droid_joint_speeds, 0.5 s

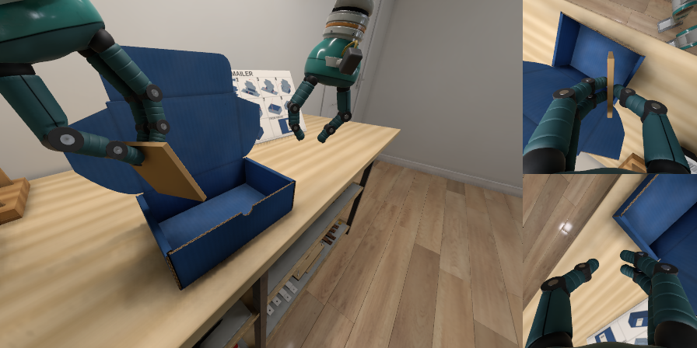R joints 92 45 -78 76 101 -79 -41, 539 -100 149, 0 17 -98, 0 98 17, 30, tips 0 -24 145, 12 22 147, -12 23 146. L joints 66 64 -44 131 81 -86 54, 381 134 181, 23 -25 -94, -87 38 -32, 4, tips 0 11 145, 12 -10 146, -12 -9 147. Torso joints 487. Base. Head 0 30. Camera 199 0 249, 87 0 -50, 0 -100 0

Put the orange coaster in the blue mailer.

[0.00, 0.00, 0.00, 0.00, 0.00, 0.00, 0.00, 0.76, 0.000, 0.000, 0.000, 0.000, 0.000, 0.000, 0.000, 0.000, 0.000, -0.09, -0.36, -0.24, -0.37, -0.57, 0.43, -0.66, 1.00, 0.000, 0.000, 0.000, 0.000, 0.000, 0.000, 0.000, 0.000, 0.000, 0.000, 0.000, 0.000, 0.000, 0.00, 0.00]
